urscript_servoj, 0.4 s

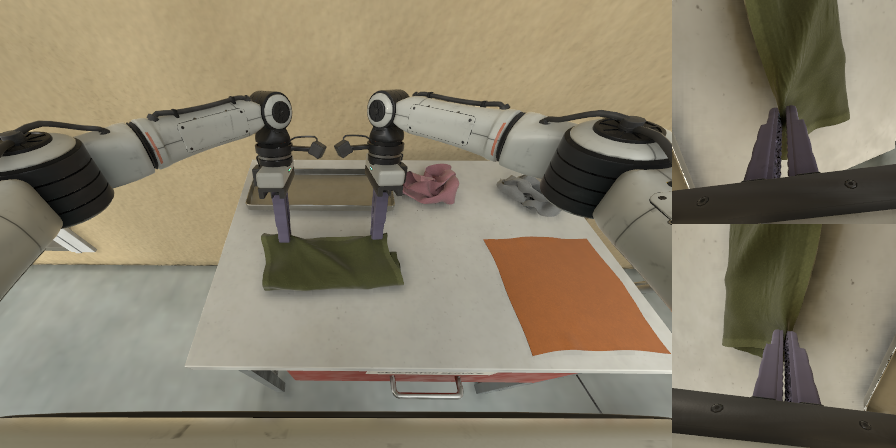R joints 83 10 -98 52 105 -95 -54, 494 -92 856, -36 0 -93, 93 9 -36, 4. L joints 81 16 -92 58 99 -97 -47, 485 116 858, -37 0 -93, -93 0 37, 7. Torso joints 369. Base. Head 0 52. Camera 145 0 1331, 62 0 -79, 0 -100 0
servoj([1.4566, 0.1779, -1.7129, 0.9089, 1.8332, -1.6500, -0.9358]) # right
rq_move(248) # right
servoj([1.4079, 0.2723, -1.6011, 1.0164, 1.7363, -1.7006, -0.8224]) # left
rq_move(241) # left
set_torso([0.369])
set_base([0.000, 0.000, 0.0000])
set_head([0.0016, 0.9067])

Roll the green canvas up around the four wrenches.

servoj([1.4555, 0.1752, -1.7117, 0.8987, 1.8344, -1.6536, -0.9374]) # right
rq_move(252) # right
servoj([1.4078, 0.2589, -1.6045, 0.9930, 1.7336, -1.7068, -0.8307]) # left
set_head([0.0016, 0.9085])
